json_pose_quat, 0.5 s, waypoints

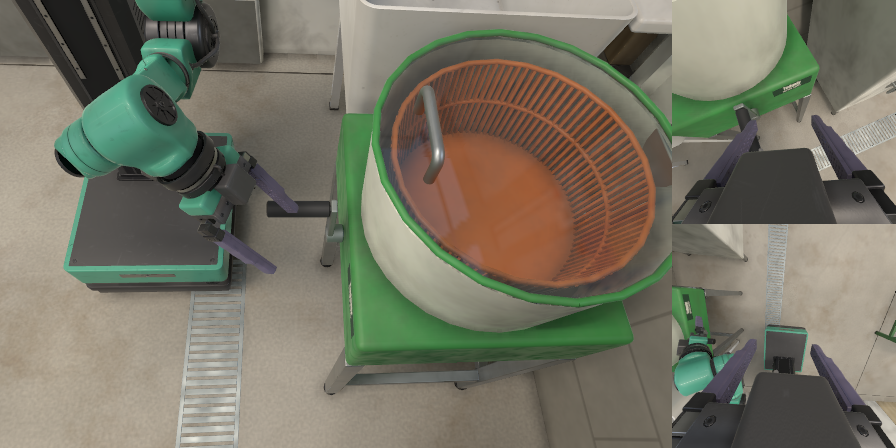R 450 49 1055, 0 0 -100, 0 -100 0, 80. L 371 363 804, 16 56 -81, 95 -32 -3, 80. Camera 610 386 1338, -43 9 -90, 4 100 8
{"right": {"position": [0.450, 0.049, 1.055], "rotation": [0.001, 1.000, 0.000, -0.002], "gripper": 0.080}, "left": {"position": [0.371, 0.363, 0.804], "rotation": [0.190, -0.775, -0.553, -0.240], "gripper": 0.080}}

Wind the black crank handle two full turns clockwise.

{"right": {"position": [0.450, 0.049, 1.054], "rotation": [0.000, 1.000, 0.000, -0.001]}, "left": {"position": [0.316, 0.346, 0.808], "rotation": [0.244, -0.664, -0.665, -0.239]}}
